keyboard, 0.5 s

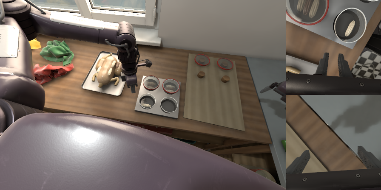R 646 537 260, 21 96 19, 67 0 -75, 110. L -53 555 329, 4 98 -18, 17 -18 -97, 21. Base. Camera 661, 0 88 47, 100 0 0

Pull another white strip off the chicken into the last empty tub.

L> a97 r13 w69 q29
